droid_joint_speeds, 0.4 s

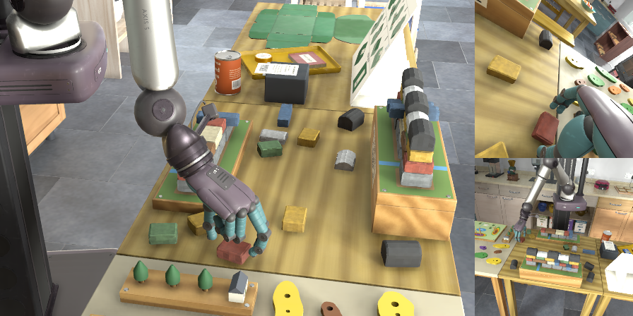R joints 44 50 -16 106 -63 -27 49, 391 -391 32, 0 0 -100, 85 -52 0, 62, tips 15 8 124, 23 85 125, 6 85 125, -10 40 66, -21 39 60. Torso joints 630. Base. Camera 332 -1174 627, 7 87 -49, 100 -8 0

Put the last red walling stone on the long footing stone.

[-0.01, 0.07, -0.01, -0.02, 0.09, -0.03, -0.07, 0.50, 0.000, 0.013, 0.000, 0.000, -0.016, 0.000, 0.000, -0.016, 0.000, 0.000, 0.000, 0.000, 0.000, 0.000, 0.000, 0.000, 0.000, 0.000, 0.000]
